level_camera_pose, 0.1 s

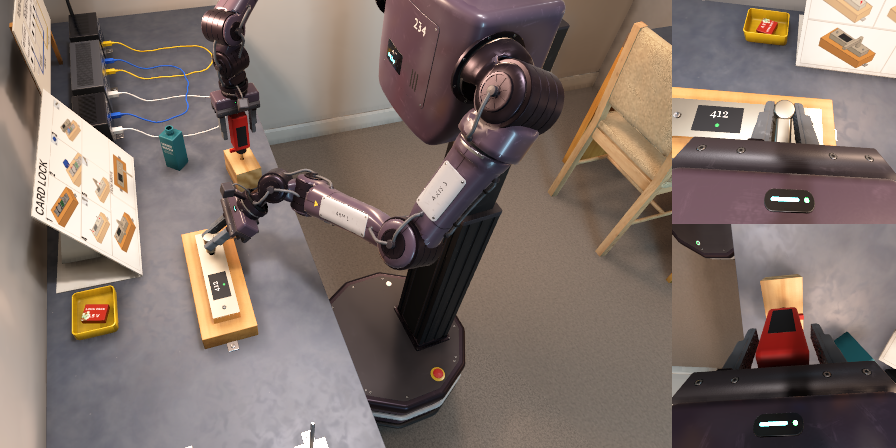R -204 899 1060, 0 100 0, -89 0 -45, 66. L -236 950 738, -73 64 -24, -32 0 95, 23. Base. Camera 1066, 4 77 64, 100 -5 0
R449725515500600500411500455066 L441738434427564476468500595023 B500500500

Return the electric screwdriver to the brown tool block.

R449720515 L441740434428565476468500595000
